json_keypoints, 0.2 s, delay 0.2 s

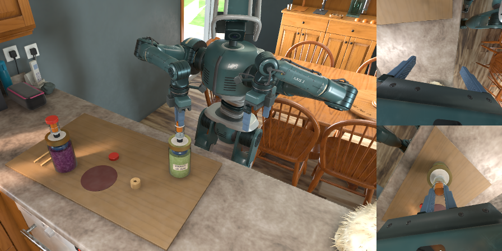R 453 39 277, 0 0 -100, 47 88 0, 22. L 355 303 343, 0 0 -100, -99 13 0, 110. Base. Camera 1150 619 901, -65 -50 -58, -62 78 2
{"right": {"points": [452.6, 39.2, 397.4, 442.8, 20.8, 277.4, 462.9, 58.0, 277.5]}, "left": {"points": [355.2, 302.1, 463.0, 290.6, 311.0, 343.1, 419.5, 294.3, 342.9]}, "base": [0.0, 0.0, 0.000]}

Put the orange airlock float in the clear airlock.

{"right": {"points": [452.3, 39.1, 397.0, 439.8, 15.5, 276.9, 465.6, 63.2, 277.0]}, "base": [0.0, -0.1, 0.000]}
